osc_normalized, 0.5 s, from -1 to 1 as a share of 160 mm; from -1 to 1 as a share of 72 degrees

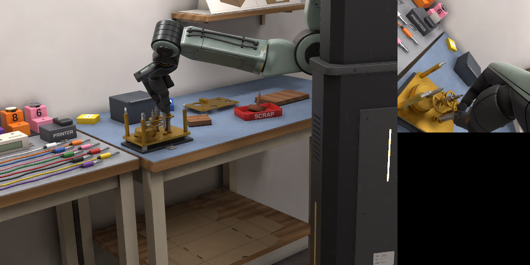R 324 400 110, 26 -26 -93, 91 39 14, 0, tips 20 46 148, 22 67 150, 8 54 76, -13 51 67. Base. Camera -1269 537 510, 95 -14 -29, -15 -99 -4

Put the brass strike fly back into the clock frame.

[0.020, 0.009, -0.043, 0.000, 0.000, 0.000, 1.00, 0.000, 0.000, 0.000, 0.000, 0.000, 0.000, 0.000, 0.000, 0.000, 0.000, 0.000, 0.000, 0.000, 0.000, 0.000]
